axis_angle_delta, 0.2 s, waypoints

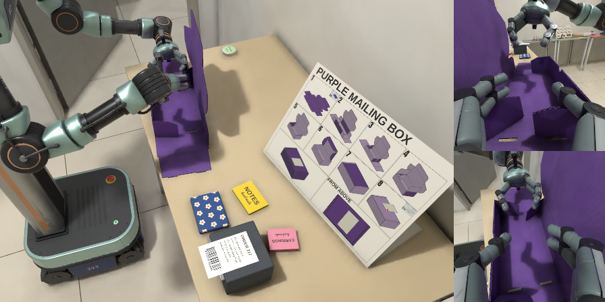R 467 -141 939, 26 74 -62, 97 -23 13, 55, tips 0 -37 146, 12 35 147, -12 35 147. L 482 -14 883, -8 -99 -11, -99 9 -12, 67, tips 0 44 145, 12 -41 146, -12 -39 146. Base. Camera 384 -1003 1623, 18 62 -76, 96 -29 -1

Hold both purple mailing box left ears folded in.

right position: 0.2 -0.1 -0.1; rotation: 0.31 0.95 -0.04 0.2; gripper: 5.5; thumb: 0.0 0.0 0.0; index: 0.0 0.0 0.0; middle: 0.0 0.0 0.0
left position: -0.3 -0.8 -1.5; rotation: -0.07 0.92 0.38 0.9; gripper: 4.9; thumb: 0.0 -1.0 -0.1; index: 0.0 1.1 -0.1; middle: 0.0 0.8 -0.1
base: 0.0 0.0 0.0
